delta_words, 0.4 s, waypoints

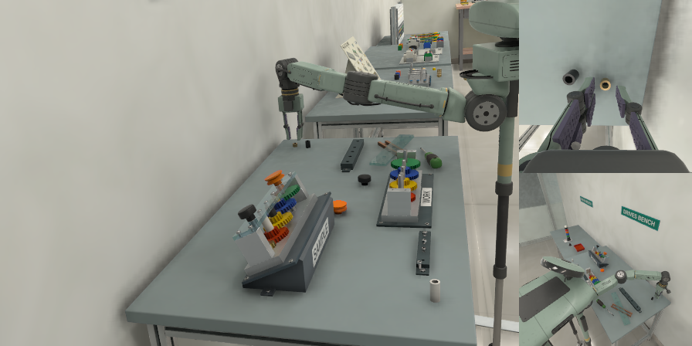R 72 521 1945, 0 100 -1, -95 0 31, 30. Base. Camera 568, -4 32 95, 99 11 0

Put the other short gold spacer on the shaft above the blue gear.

R down 26 near 1 tipaway 0 B500500500
